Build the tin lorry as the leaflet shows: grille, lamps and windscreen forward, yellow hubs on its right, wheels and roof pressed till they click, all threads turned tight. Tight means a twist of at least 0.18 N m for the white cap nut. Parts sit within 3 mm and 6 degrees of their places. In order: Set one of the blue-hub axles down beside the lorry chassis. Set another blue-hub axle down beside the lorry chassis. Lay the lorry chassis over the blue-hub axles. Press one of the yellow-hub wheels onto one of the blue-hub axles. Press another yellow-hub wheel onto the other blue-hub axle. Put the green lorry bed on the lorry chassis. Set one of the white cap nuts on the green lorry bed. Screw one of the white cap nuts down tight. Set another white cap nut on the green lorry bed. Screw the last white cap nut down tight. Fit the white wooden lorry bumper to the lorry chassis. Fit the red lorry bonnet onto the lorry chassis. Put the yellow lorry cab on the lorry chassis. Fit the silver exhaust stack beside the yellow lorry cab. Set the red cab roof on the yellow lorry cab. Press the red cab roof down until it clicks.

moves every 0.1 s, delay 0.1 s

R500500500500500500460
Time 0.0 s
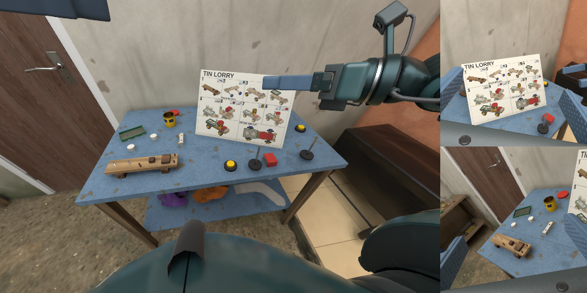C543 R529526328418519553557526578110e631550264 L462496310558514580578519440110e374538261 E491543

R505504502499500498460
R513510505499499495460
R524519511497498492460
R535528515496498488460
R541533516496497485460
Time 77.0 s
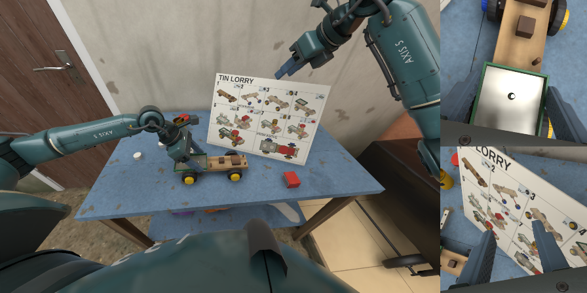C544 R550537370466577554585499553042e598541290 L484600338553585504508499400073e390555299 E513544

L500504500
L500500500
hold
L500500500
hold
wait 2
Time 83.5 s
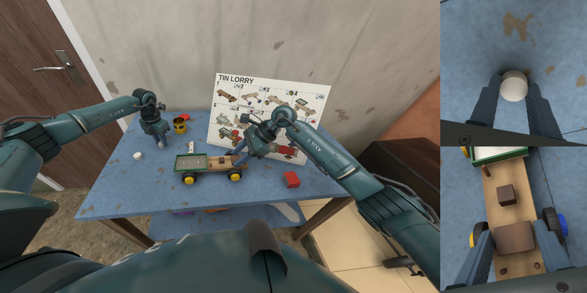C544 R515600340439579495492501600042e590576283 L435613373500600500591500458029e399552308 E513544

hold
hold
R500500500500500500495
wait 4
L500489500
L501477499500497500500
L505468495500488500500
L510464490500479500500
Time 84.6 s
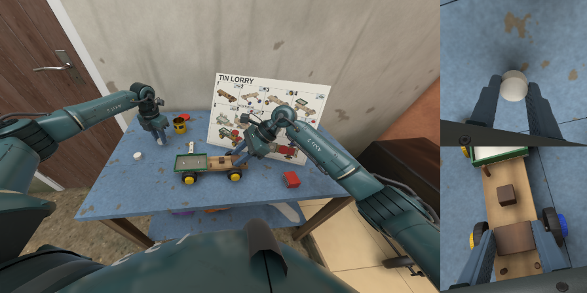C544 R515600340439579495492501600042e590576283 L436606373500600500593500462029e398550308 E513544

L515464485499472500500
L520469480499469500500
L527480475500467500500
L532491470500467500500
L535498466499467499500
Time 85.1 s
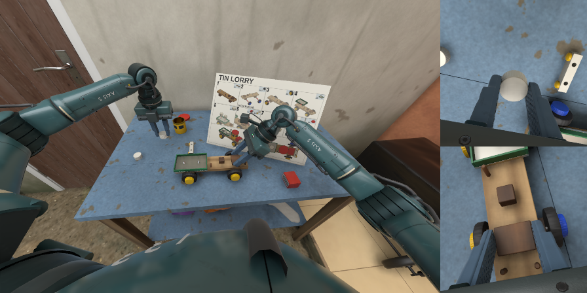C544 R515600340439579495492501600042e590576283 L447590362500600501599500517029e397546307 E513544

L536500465499466499500
L536500465499466500500
L536500466499467500500
L535501467499468499500
L532502469499470499500
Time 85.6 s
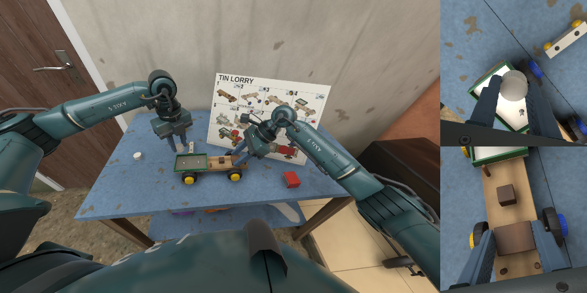C544 R515600340439579495492501600042e590576283 L465590345500600500574500568029e400548310 E513544

L525503476499476500500
L516503484500484500500
L508502492500492500500
hold
hold
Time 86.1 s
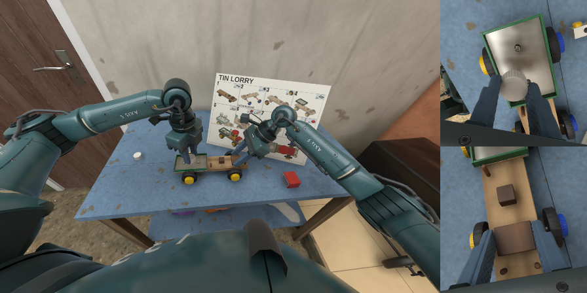C544 R515600340439579495492501600042e590576283 L477591333500600500543500590029e406551314 E513544

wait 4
L499499500
hold
L500500500
hold
L499501500
L492501503
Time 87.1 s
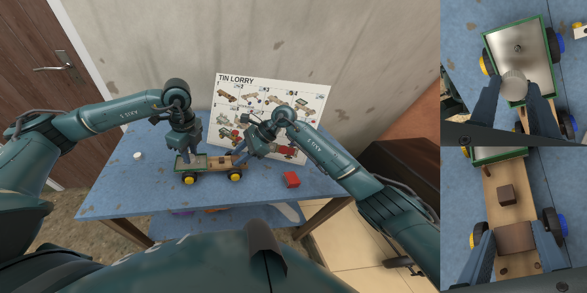C544 R515600340439579495492501600042e590576283 L476591333500600500543500590029e406551314 E513544

L485502506
L483503507
L484504506
L490507503
L497510501
